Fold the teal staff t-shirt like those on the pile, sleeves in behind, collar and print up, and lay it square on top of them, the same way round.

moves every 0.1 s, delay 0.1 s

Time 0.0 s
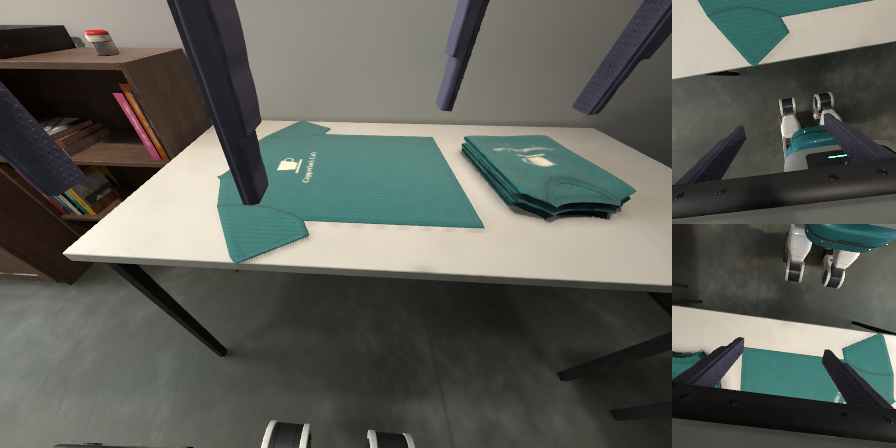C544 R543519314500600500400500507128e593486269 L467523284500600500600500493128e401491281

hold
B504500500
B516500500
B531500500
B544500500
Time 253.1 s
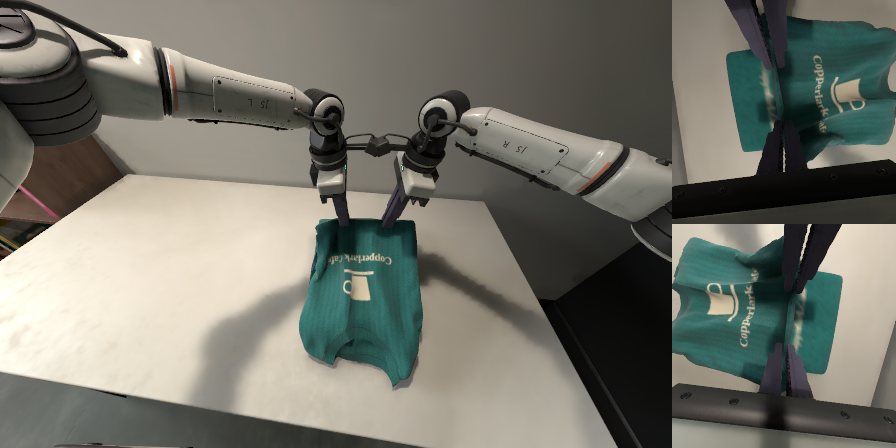C544 R529597352483598509505491600007e592538292 L504597354518598508495509401004e435510303

R501513518502500500500 L501513519502500500500
R501513519503500500500 L501513519502500500500
R501514519 L501513519503500500500
R501514519502500500500 L501514519503500499500
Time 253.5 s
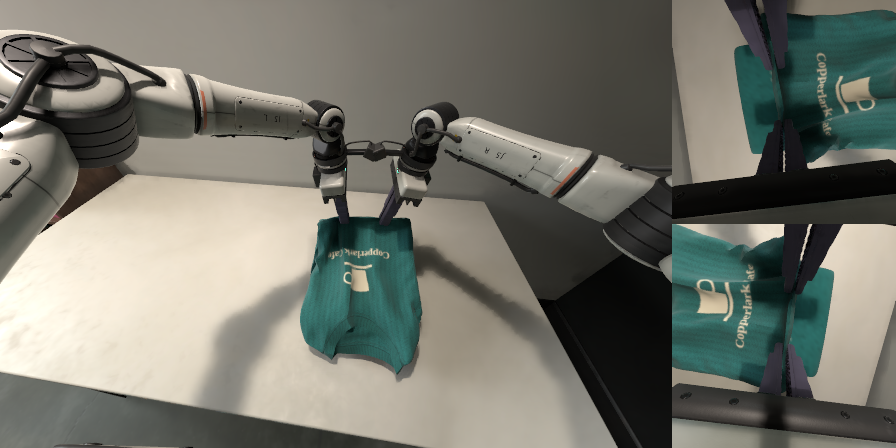C544 R529603361483598512505488599007e588541294 L504603362518598510496511401004e440516305

R501513518503500500500 L501514518503500499500
R501513518503500500500 L501513518
R501513516503500500500 L501513517502499500500
R501513516 L501513516503499500500
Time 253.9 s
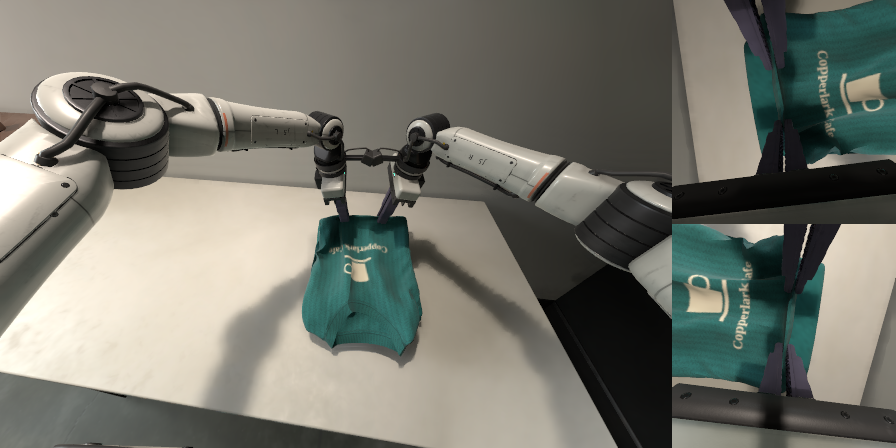C544 R530609369483597515505486599007e582544296 L504609370518597513495514401004e444524307

R501512515502500499500 L501512515503500500500
R500511514503500499500 L500511514503500500500
R501510513503500500500 L501510513503500500500
R501510512503500500500 L501510512503500500500
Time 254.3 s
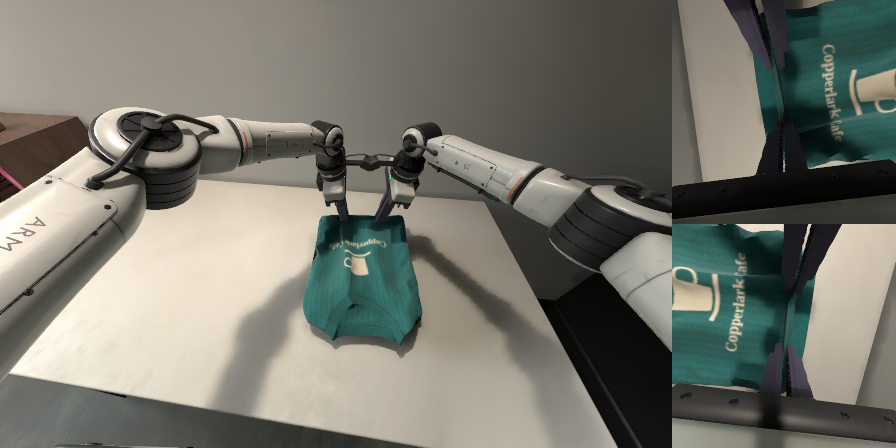C544 R530615375484597518504483598007e577546297 L505615376518597516495517402004e449531307

R501509511503500500500 L501509511503500500500
R500508510503500500500 L500508510503499500500
R500507508503500500500 L500507509503499500500
R500507508 L500507508503500500500
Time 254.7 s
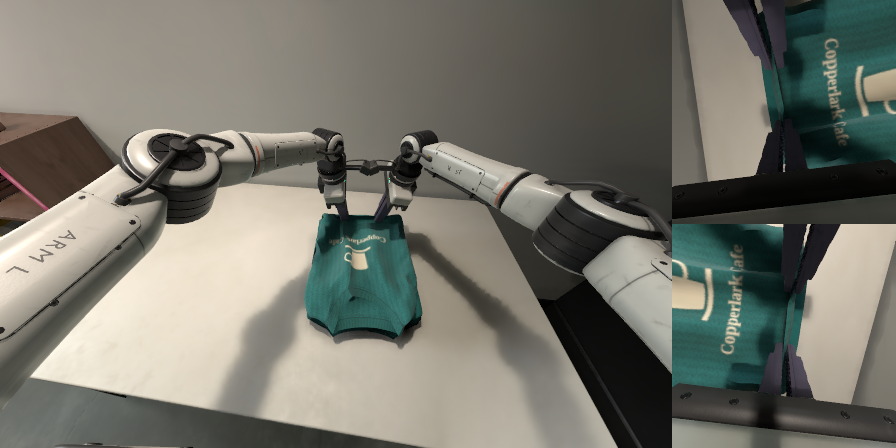C544 R530619380483596521504479598007e573548298 L505619381518596520496521402004e452536307

R501506507502500499500 L500507508
R500505506 L500506507502500500500
R500503504502500500500
L500501502
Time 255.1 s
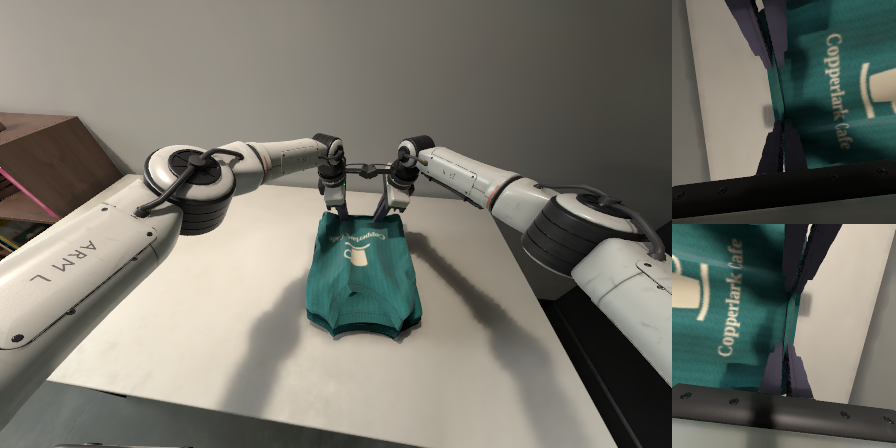C544 R530622383484596524504476597007e570549298 L505622384518596523495524403004e455539306

hold
hold
hold
hold
R501501501
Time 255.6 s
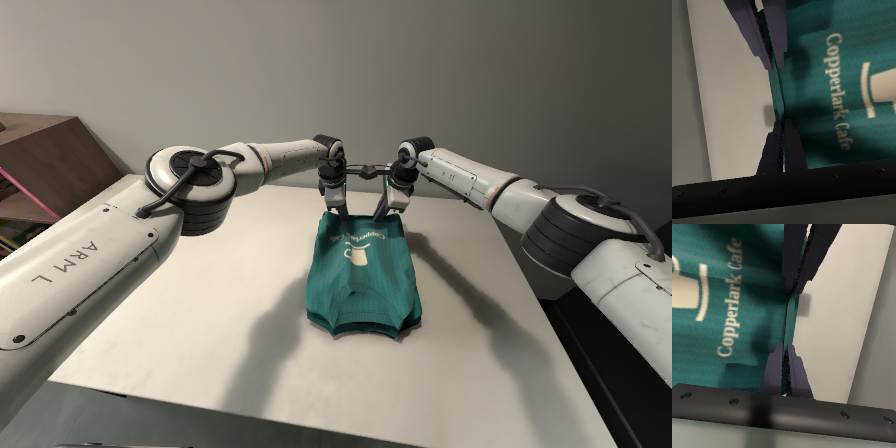C544 R530622383484595525504475597007e571549298 L505622385518596523495525403004e455540306

hold
hold
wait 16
R500501501 L500501501
R500502501 L500502501
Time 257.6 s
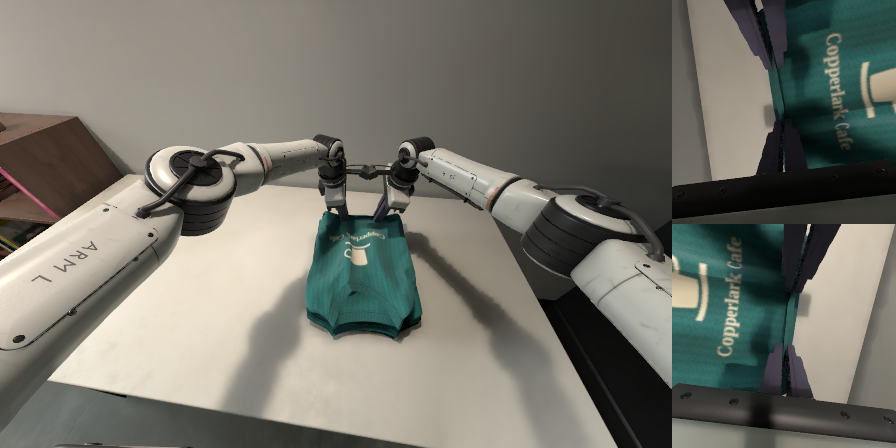C544 R531622383484595525504475597007e571549298 L505622385518595523495525403004e455540306

R500503502 L501503501
L500502502500500500514
L500502502500500500503
R500501502500500500507 L500501502500500500510
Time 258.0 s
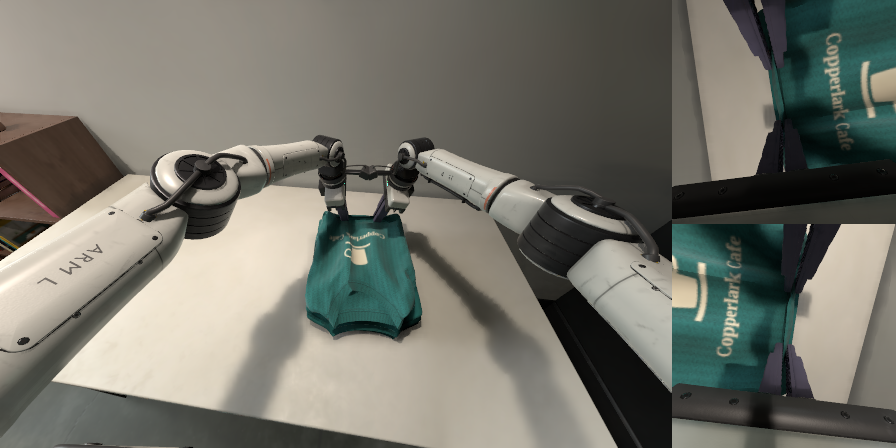C544 R531622384484595525504475597007e570550298 L505622385518596523495524403004e456541306

L500501502
R500500502501500500517 L501500502501500500506
R500500502
R500500502501500500510 L500498502501500500519
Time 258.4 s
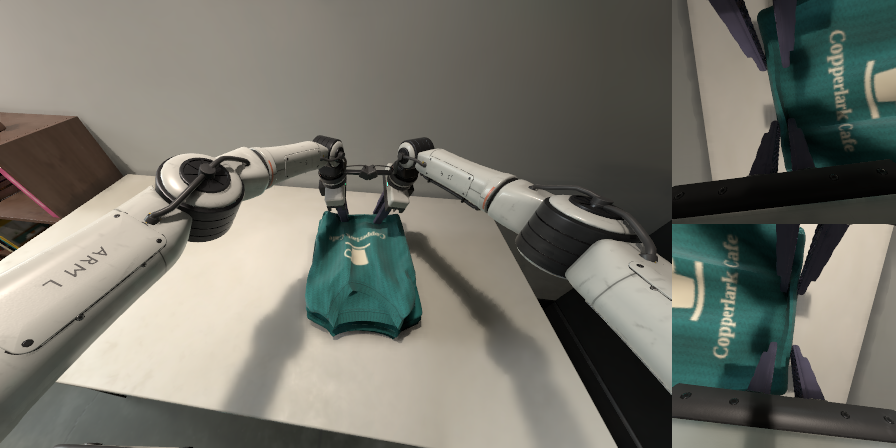C544 R531622384484595526504475597024e569550298 L505622386518595524495525403024e457542306

R500498503501500500500 L500498503502500500500
R501496504502500500509 L500497504502500500509
R501494504502500500500 L500494504502500500500
R501492504502500500504 L500492504502500500503
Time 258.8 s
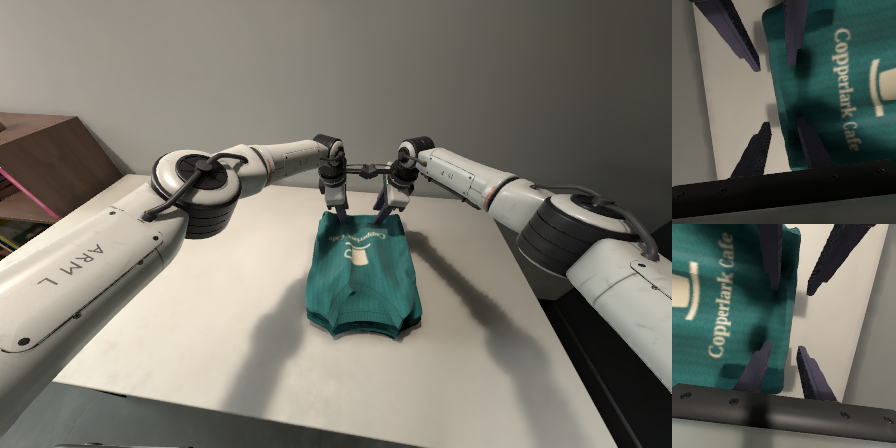C544 R531621386484595528504473596042e570549298 L505621387518595526495527404043e456541306

R500490502 L498490503
R501488501 L498489501
R502487500499501499500 L498487500499500500500
R502486499499500499503 L498485500499500500504
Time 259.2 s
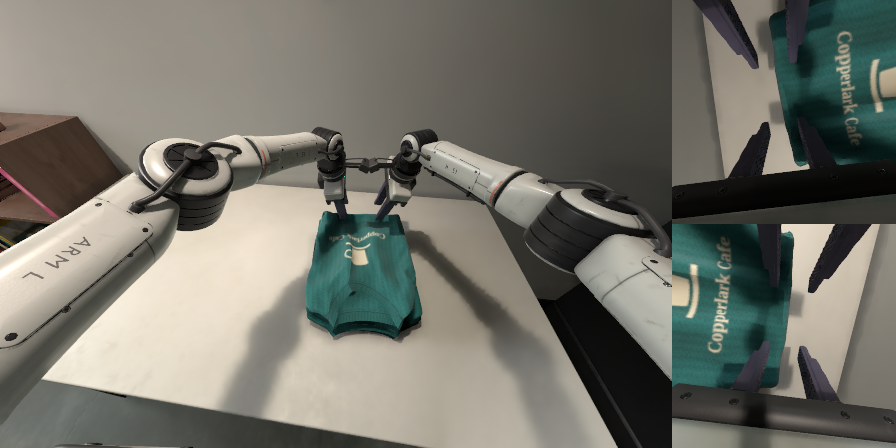C544 R531617387484594529504472596046e571548298 L504617388518594527495529404046e455537306

R501484499499500499500 L498484500499500501500
R503483499 L498484499
R502484499499500500500 L498483498499500500500
R503484498499500500503 L496484498499499500500
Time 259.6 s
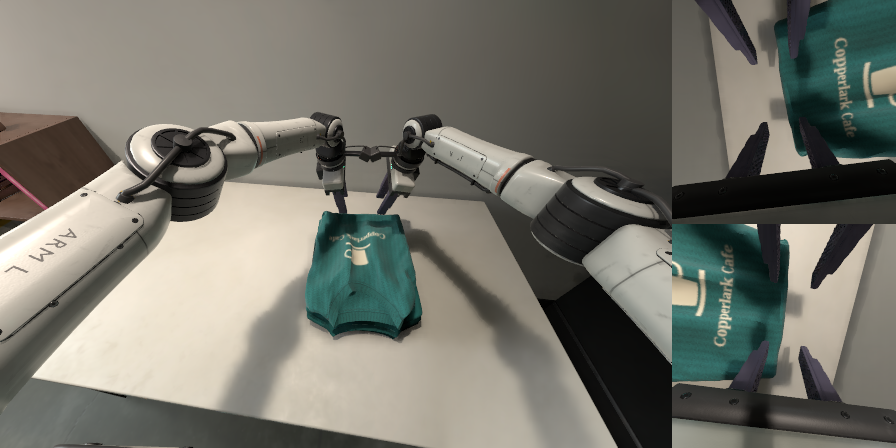C544 R532610386485595528504473596049e571544298 L503609388517595526495527404050e454534306

R503485498499500500500 L497485499
R503486499 L498487499499500501503
R501492500 L499492499
R500498499
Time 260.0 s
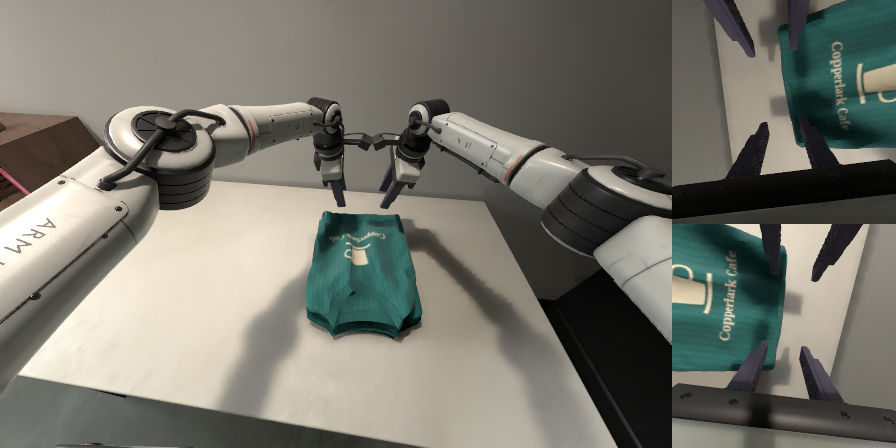C544 R533603386485595527504474596052e572540299 L502603387517595525496526404050e453529306

hold
hold
L500500500
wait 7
R501500495498500499506 L499500494499500500505
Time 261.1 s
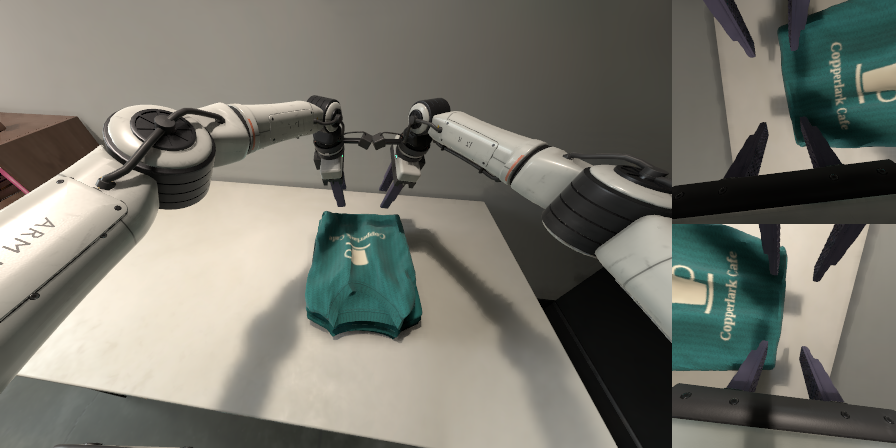C544 R533603386485595526504474596052e573540298 L502603387517595525496526404053e453529306

R501500488497500499513 L498500488497500501513
R501499485497500499500 L496500485497500501500
R503500483497500499512 L496500484497500501509
R503500483496501499500 L496500483496500501500
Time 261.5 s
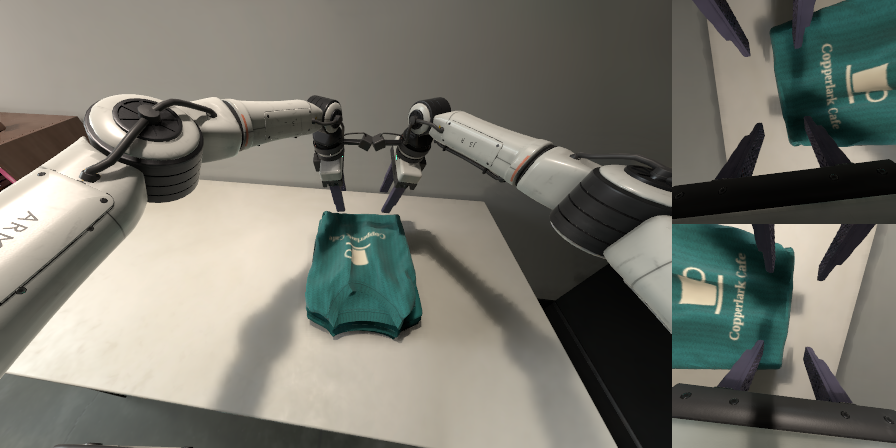C544 R534603381486596523504477597065e575540298 L502603383516596522495523403066e449526307

R502500482495501499510 L496500482495499502510e495489499
R501500481495500499500 L496501480495499502500
R503501480495500499511 L496500480495500502511
R503501479494500499500 L496501480494500502500
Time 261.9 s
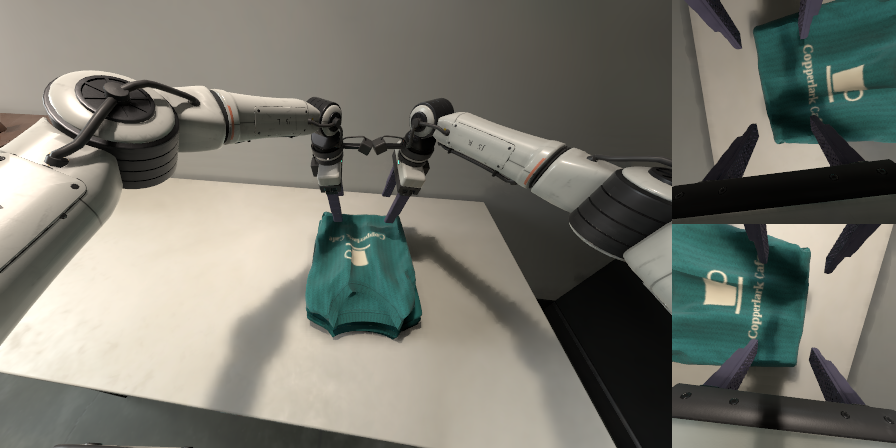C544 R535604373488598518505483598085e580540297 L500604375513598517496517402085e445522306

R502501480494500498509 L497501480495500502509
R502503479495500498500 L496502479495500502500
R502504478496500499509 L495504479495500502509
R502507478496500499500 L496508478496500501500
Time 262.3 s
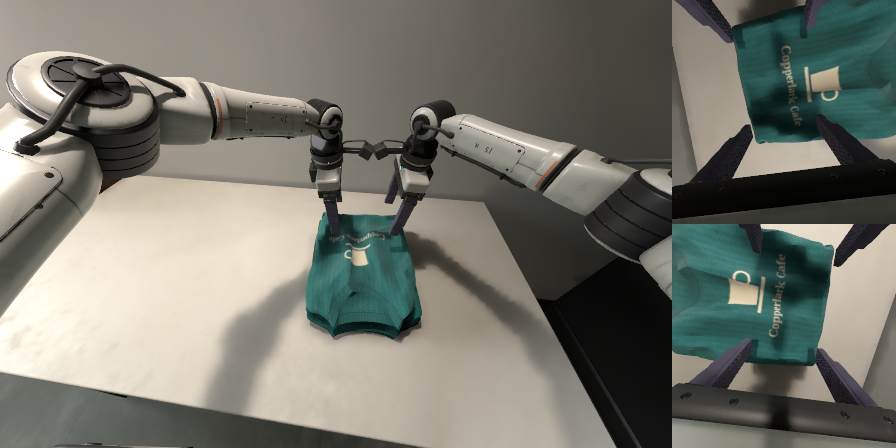C544 R536605364491599510504490599105e584540295 L498605366510599509495510401105e442519306

R502510478495500499509 L497510479496500501509
R502512482495500499500 L497511483496500502500
R501513486496500499504 L498513486496500502503
R501513492497500499500 L499513491497500501500
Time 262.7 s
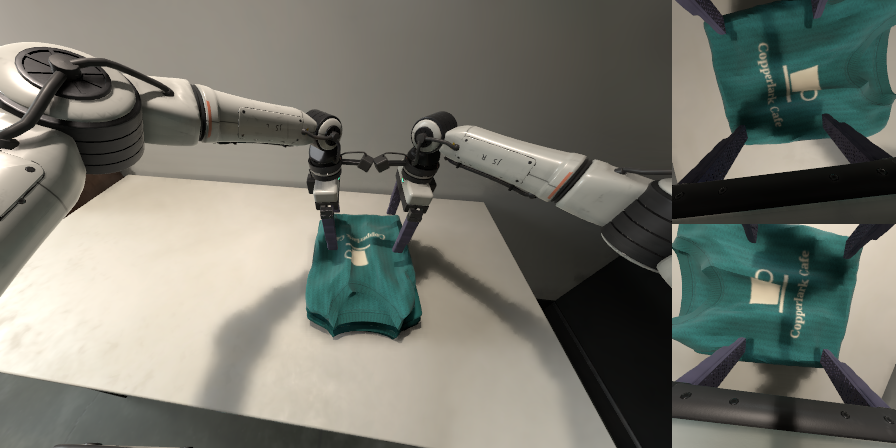C544 R537609355492600504504497600123e588542294 L497608357508600503495504400123e440518306

R501513497498500500500 L500512496498500500500
R500513499498500500500 L500513499
R500513500 L500514500499500500500
R500513500 L500513501
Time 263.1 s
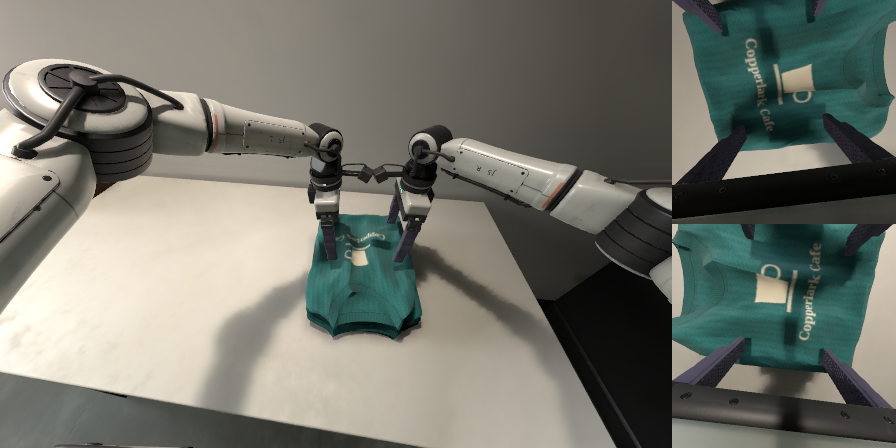C544 R537614353493600500504500600127e588544294 L497614355507600500495500400126e440521306

R500513500 L500513500
R500513500 L500513500
R499512500 L500512500
R499511500 L500511500
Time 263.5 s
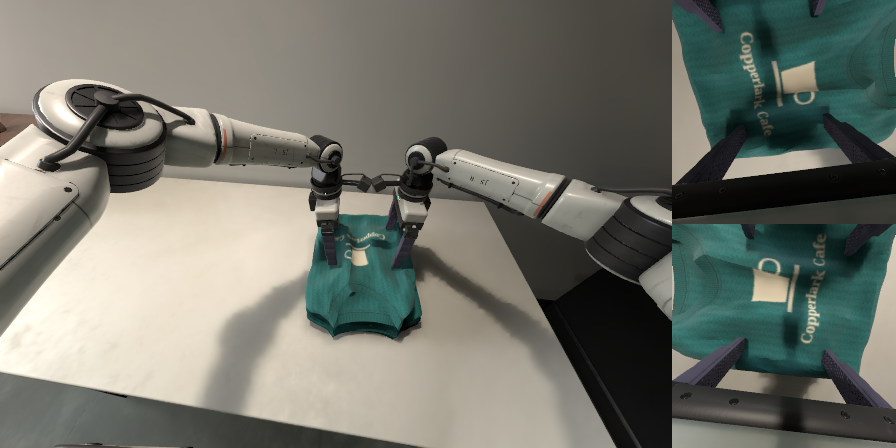C544 R537620353493600500505501600127e587547294 L497620355507600500495500400126e441524307

R500510500 L500510500
R500506500 L500506500
hold
hold
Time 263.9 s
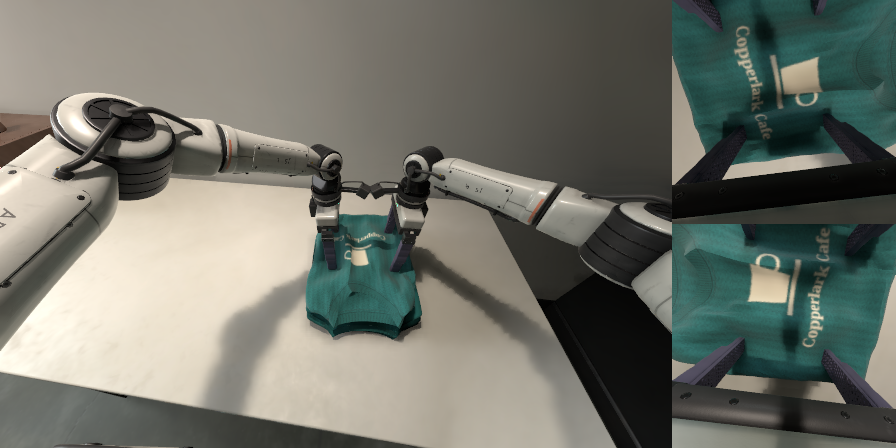C544 R537624353493600500504501600127e587549293 L496624355507600500496500400126e442527307

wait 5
R501501500 L500501500
R501502500 L500502500
L499502500
R501502500 L498502500
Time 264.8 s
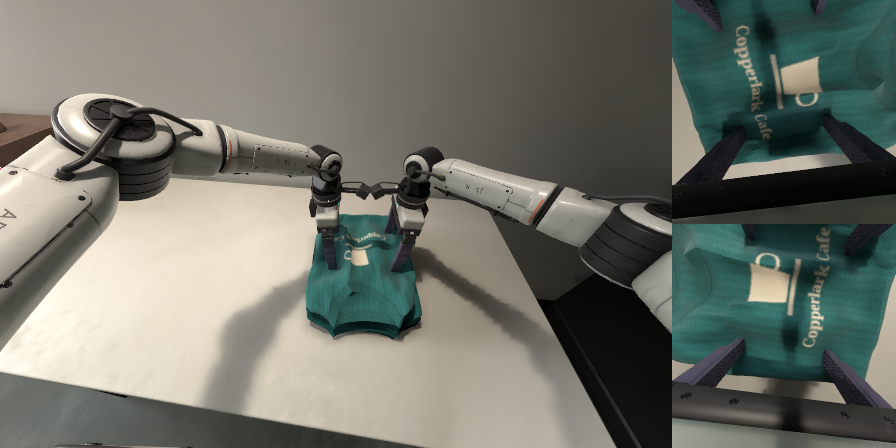C544 R537624353493600500504500600127e587549293 L496624355507600500496500400126e442527307

R501502500 L498502500500500501500
L497501500
R502501500500500499500 L497501500
R503501500 L496501501
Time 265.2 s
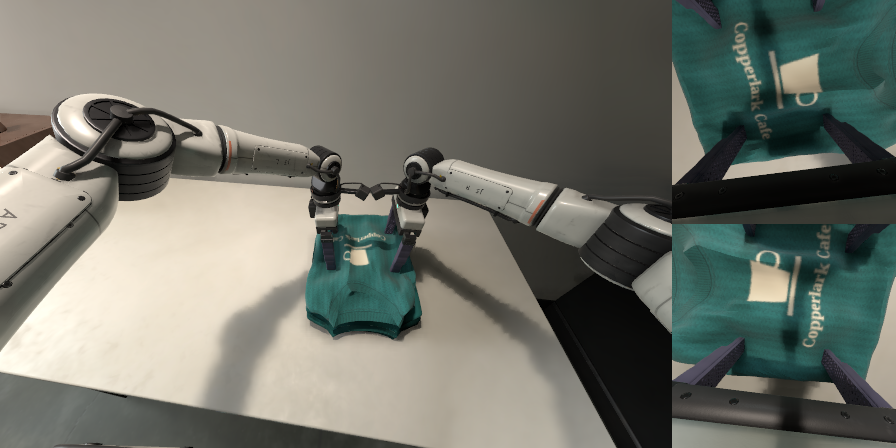C544 R537625353493600500504500600127e587549293 L496625355507600500495500400126e441527307

R503501500 L495501501500500501500e495503500
R504501500 L495501500e496504501
R504500500500500499500 L496500500e497502501
R504500500 L496500501e497502501
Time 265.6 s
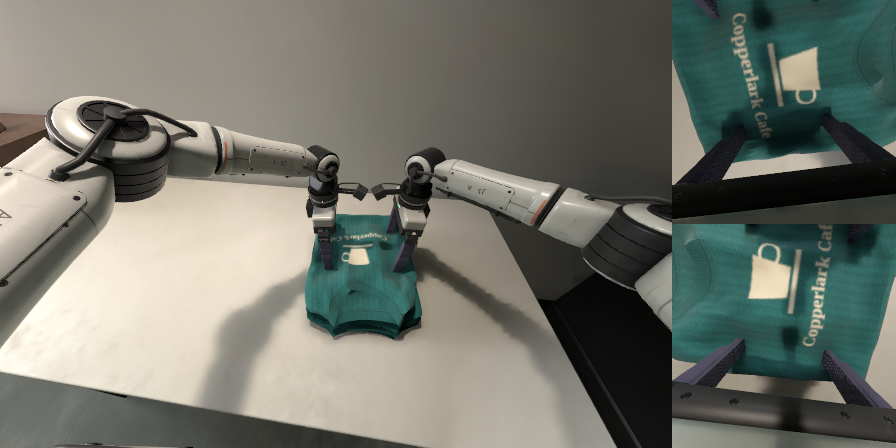C544 R539625353494600500504500600127e588549293 L494625355506600500495500400126e440527308

R503501500 L496501501e497500500
R503501500 L497501500500500501500e498499499
L498500500
hold
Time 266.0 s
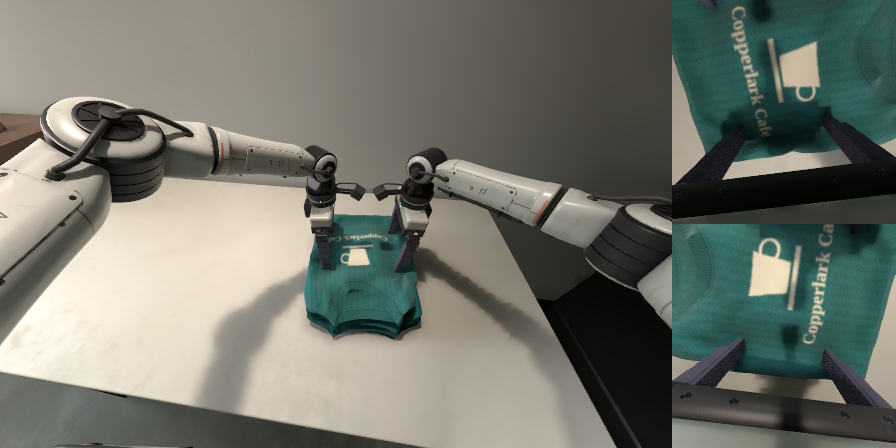C544 R540625353494600500504500600127e588549293 L493625355505600500495500400126e439528308

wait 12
R501500500 L499500500
R501498500 L498498500
R501496500 L498496501
R501495500500500500497 L498495501500500500497
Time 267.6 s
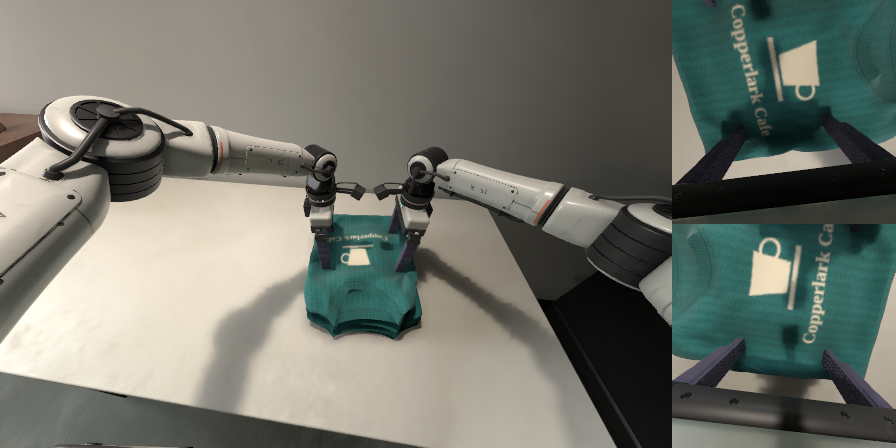C544 R540624353494600500504500600127e588549293 L492624355505600500495500400126e438527308

R501493500 L498493500
R501491500 L498491499
R502488499 L498488499
R502486498500500500497 L497485499
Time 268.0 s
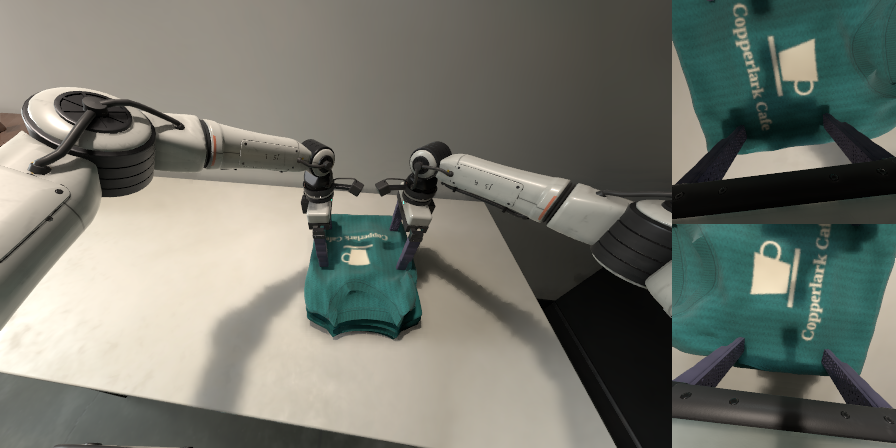C544 R541621353494600500504500600124e589547293 L491621355505600500495500400126e437525307

R502484498 L497484498
R502482498 L497483498
R502482498 L497482497
R503483497 L497482498
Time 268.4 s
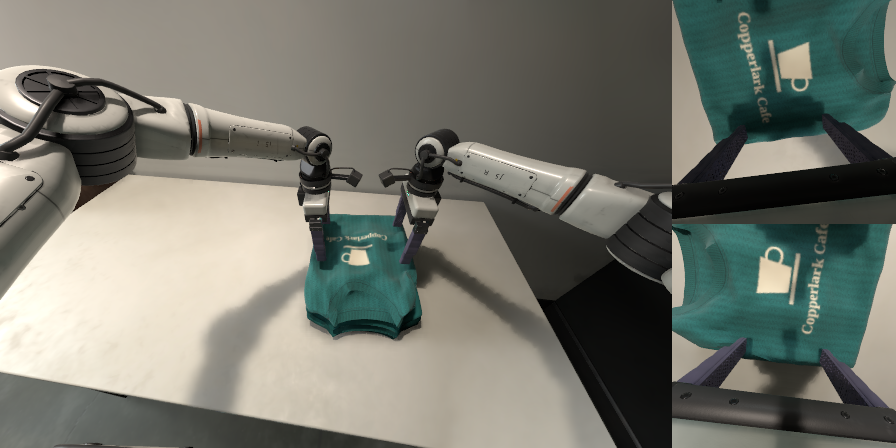C544 R542614352494600500504500600121e591544292 L490614354505600500495500400123e434521306

R502484497 L498484498
R502486498 L498487498
R501492499 L499492499500500500497
hold
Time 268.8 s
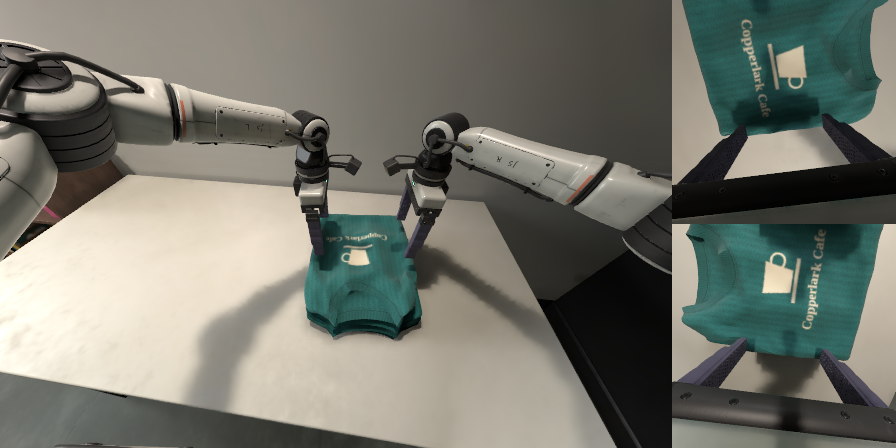C544 R543607351495600500504500600121e593541292 L489607353505600500495500400123e432516305

hold
hold
hold
hold
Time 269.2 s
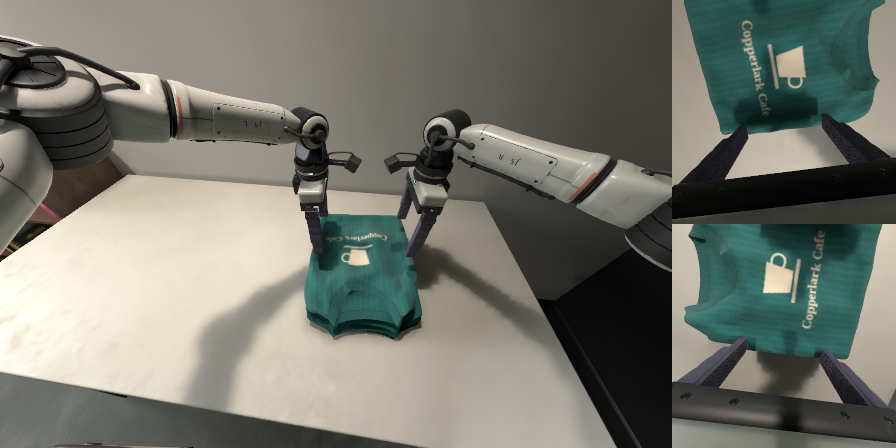C544 R543606351494600500504500600121e593540292 L489606353505600500495500400120e432516305

hold
R499500494500500500495 L500500493500500500495
R497500487500500500488 L500500487500500500489
R497500484 L500500485
R497500483500500500492 L501500483499500500493
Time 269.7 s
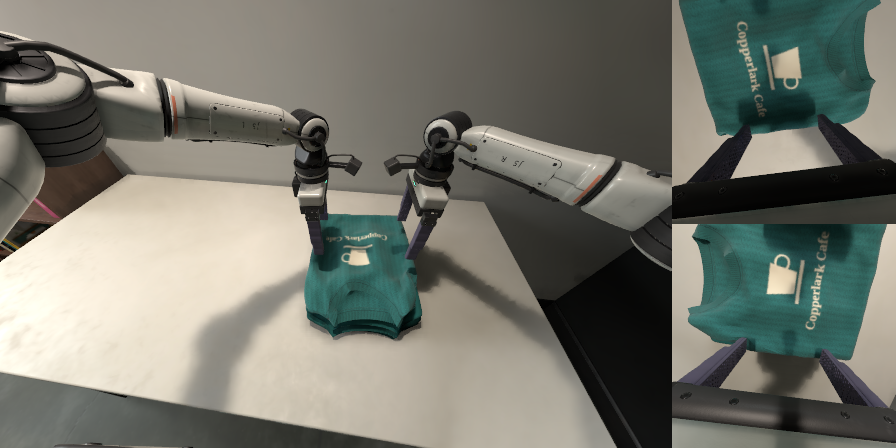C544 R542607348495600500504500600110e595541291 L489606350505600500495500400109e431515305

R496501483 L501501482
R496501482500500500492 L501501482500500500492
R496500482 L500501482
R496500482499500500491 L500501481500500500491
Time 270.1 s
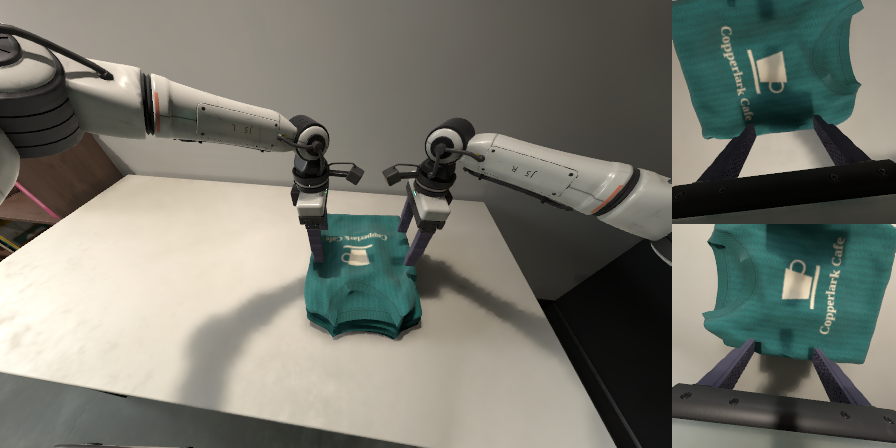C544 R540607340495600501504499600094e599541288 L489607343505600500495500400094e428512303

R496501481 L501502481
R496502481499500500491 L501502481499500500491
R496502482 L501502481
R496503482500500500491 L501503481500500500492
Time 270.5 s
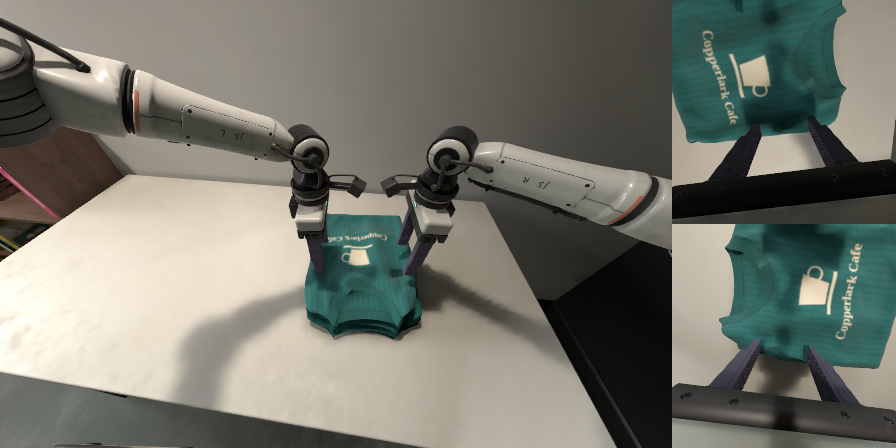C544 R539607332495600500505500600076e602541286 L489607334505600500495500400076e426509302

R496506481 L501507481
R496510481500500500493 L501510481500500500492e502496499
R497513484 L501514485e504499500
R498515489499500500500 L501516489e504503502
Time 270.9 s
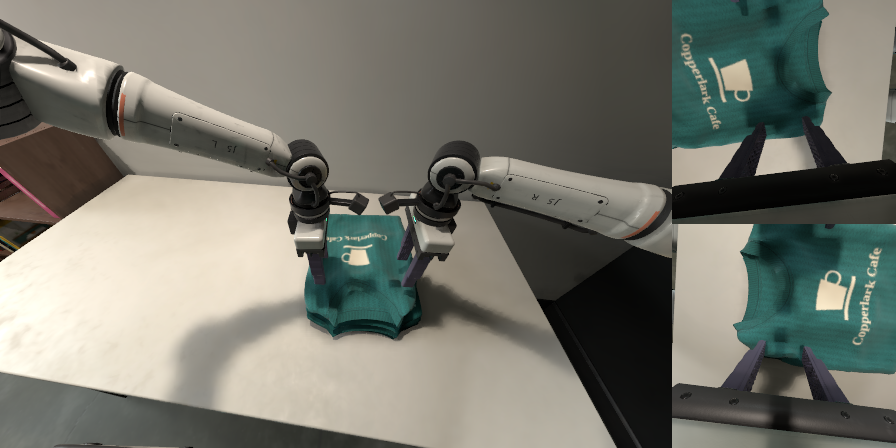C544 R537610324495600501505499600060e605543284 L490610326505600500495501400060e425507301

R499517495 L500517494499500500500e504506503
R500517499 L500517499e504508504
R502517500 L500517500
R502516500 L500516500
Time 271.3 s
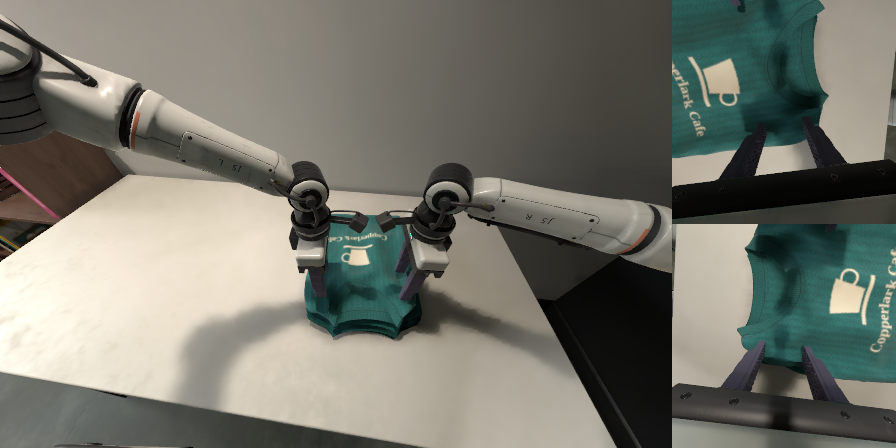C544 R537617321495600500505500600060e605546283 L490618323505600500495500400060e427509302

R503513500 L500513500
R503510500 L500510500
R503507500 L500506500
R503503500
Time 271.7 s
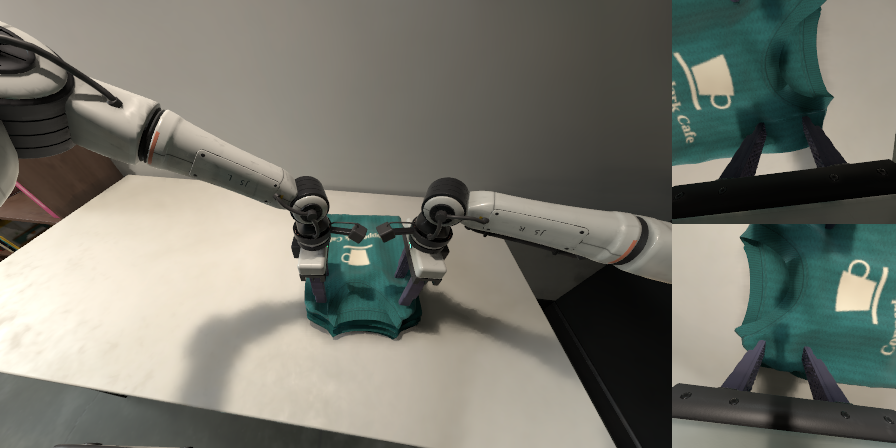C544 R538623321495600500505500600060e605549283 L490624323505600500495500400060e429512304

R503501500 L500501500
R503501499
R503501500
R503501500
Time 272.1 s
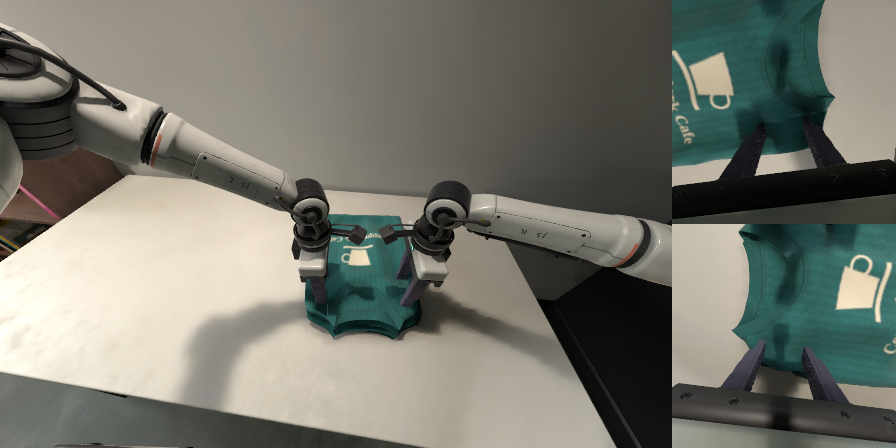C544 R539624321495600500505500600060e606549282 L490624323505600500495500400060e429513304

R504501500
R504501500
R504501500
R503500499 L499500500
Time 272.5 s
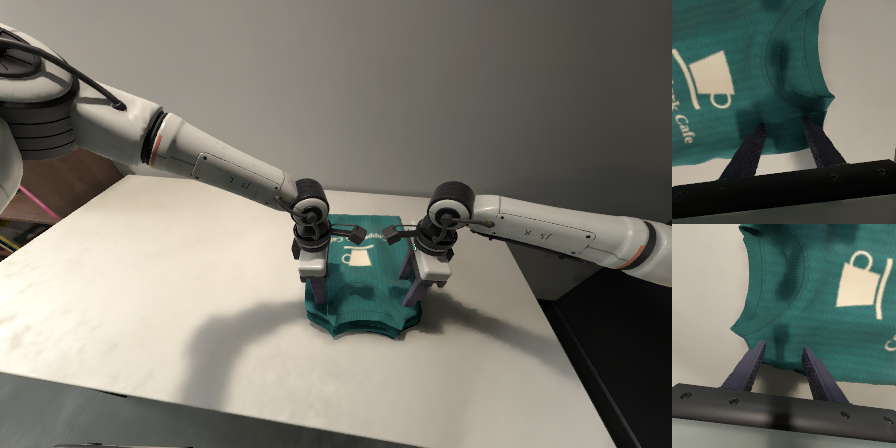C544 R540624321495600500505500600060e607549281 L490624323505600500495500400060e429513304

R503500499
R503500500
R503501500
R503501500
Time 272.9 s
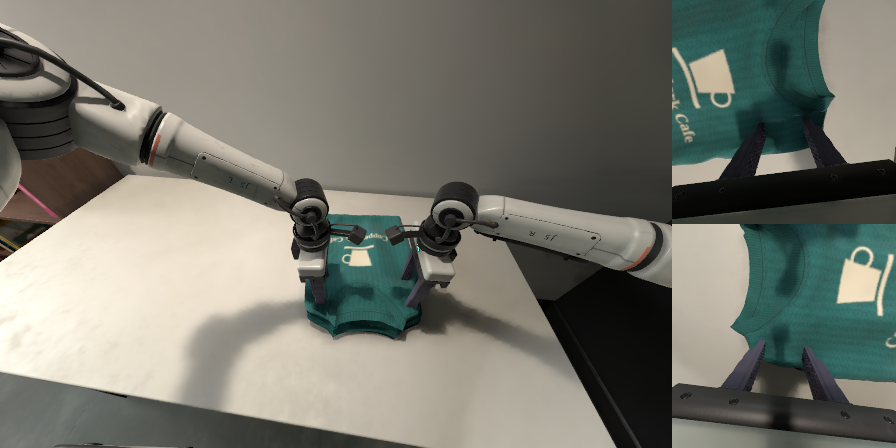C544 R542624321495600500505500600060e608549280 L490624323505600500495500400060e429513304

hold
hold
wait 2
R501499500 L500499500
R501498500 L500498500
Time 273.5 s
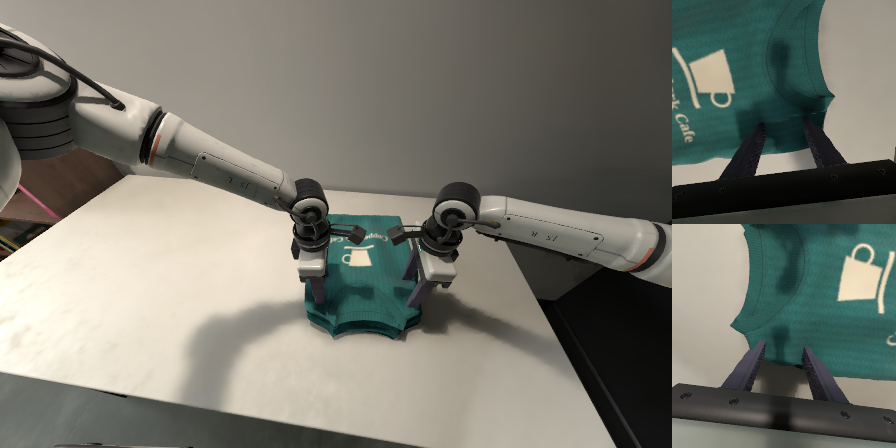C544 R542624321495600500505500600060e609549280 L490624323505600500495500400060e429513304

R501496500 L500496500
R501494500500500500503 L500494500500500500503
R501492500 L499492500
R502490500500500500510 L499489500500500500511
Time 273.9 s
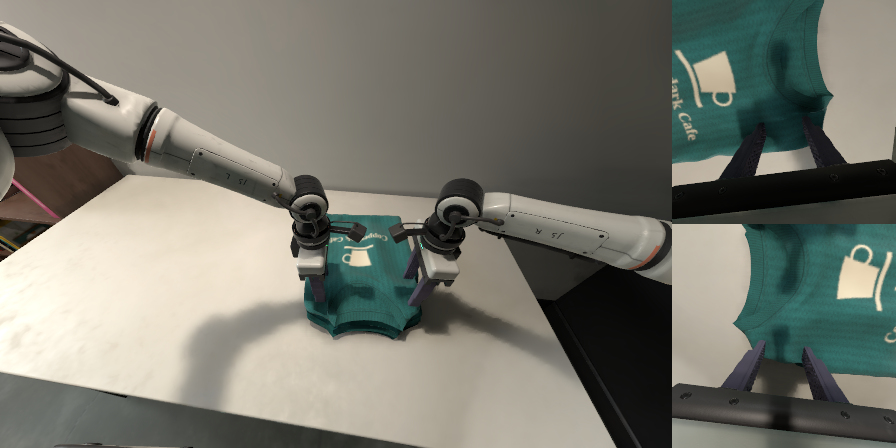C544 R543622320495600500505500600060e609548280 L490622323505600500495500400061e428512303

R503485500 L498485500
R504480499500500500509 L495480499500500500508
R506475497 L492475498
R508472495500500500508 L489472496500500500509
